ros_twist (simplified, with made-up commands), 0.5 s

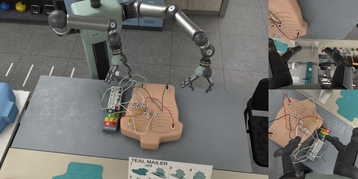R 552 -3 330, 58 -2 -81, 14 -98 13, 69, tips 0 -46 144, 23 102 129, 0 41 144, -23 103 129. L 786 385 300, 44 -30 -85, 55 84 -1, 65, tips 0 42 140, 23 -103 129, 0 -41 142, -23 -102 129. Base. Camera 1515 -292 1571, -56 21 -81, 37 93 -2

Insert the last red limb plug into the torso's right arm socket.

right_twist: {linear: {x: -0.067, y: -0.046, z: 0.007}, angular: {x: 0.00, y: 0.00, z: 0.00}}
right_gripper: {position: 0.056}
right_thumb: {thumb_x: 0.000, thumb_y: 0.012, thumb_z: 0.005}
right_index: {index_x: 0.000, index_y: -0.004, index_z: 0.005}
right_middle: {middle_x: 0.000, middle_y: -0.024, middle_z: -0.004}
right_ring: {ring_x: 0.000, ring_y: -0.006, ring_z: 0.005}
left_twist: {linear: {x: -0.012, y: 0.057, z: 0.008}, angular: {x: 0.00, y: 0.00, z: 0.00}}
left_gripper: {position: 0.065}
left_thumb: {thumb_x: 0.000, thumb_y: 0.000, thumb_z: 0.000}
left_index: {index_x: 0.000, index_y: 0.000, index_z: 0.000}
left_middle: {middle_x: 0.000, middle_y: 0.000, middle_z: 0.000}
left_ring: {ring_x: 0.000, ring_y: 0.000, ring_z: 0.000}
cmd_vel: {linear: {x: 0.000, y: 0.000}, angular: {z: 0.000}}
